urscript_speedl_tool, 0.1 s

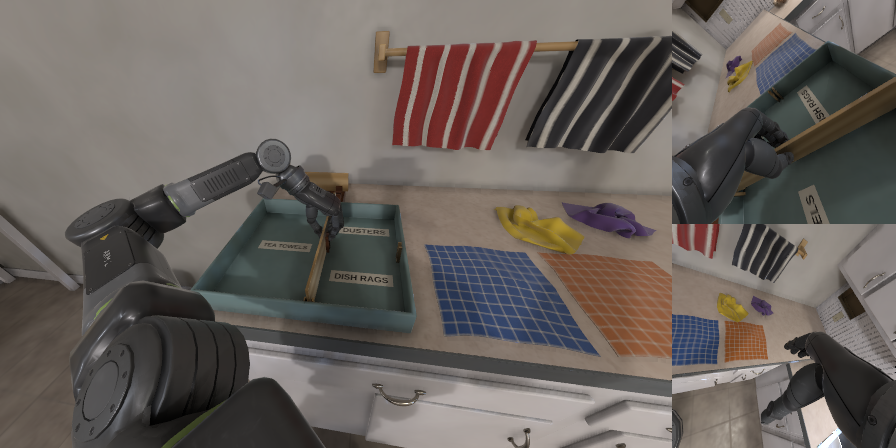R 464 -55 24, 0 100 0, 71 0 71, 96, tips 15 -12 123, 21 106 124, 4 106 125, -13 107 122, -28 104 102. L -35 361 439, 1 100 -1, -99 1 11, 4, tips 15 -37 123, 20 -57 125, 4 -54 124, -12 -53 120, -28 -54 109. Base. Head 45 35. Camera 434, -2 60 80, 100 3 0

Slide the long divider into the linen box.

speedl(in_tool([0.000, 0.000, 0.000, 0.00, 0.00, 0.00]), a=5) # right
rq_move(0) # right
set_thumb([0.000, 0.000, 0.000]) # right
set_index([0.000, 0.000, 0.000]) # right
set_middle([0.000, 0.000, 0.000]) # right
set_ring([0.000, 0.000, 0.000]) # right
set_little([0.000, 0.000, 0.000]) # right
speedl(in_tool([0.008, 0.000, 0.032, 0.00, 0.00, 0.00]), a=5) # left
rq_move(255) # left
set_thumb([0.000, 0.000, 0.000]) # left
set_index([0.000, 0.000, 0.000]) # left
set_middle([0.000, 0.000, 0.000]) # left
set_ring([0.000, 0.000, 0.000]) # left
set_little([0.000, 0.000, 0.000]) # left
set_base([0.000, 0.000, 0.00])
set_head([0.00, 0.00])
